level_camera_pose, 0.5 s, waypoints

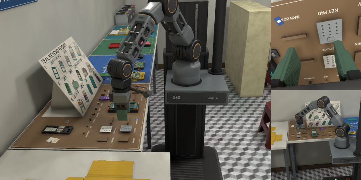R -78 517 925, 0 100 1, -11 1 -99, 54. Base. Camera 580, -3 41 91, 100 6 0
R481629481500600501489501401054 B500500500

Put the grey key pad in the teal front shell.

R482636474500600500489500401054
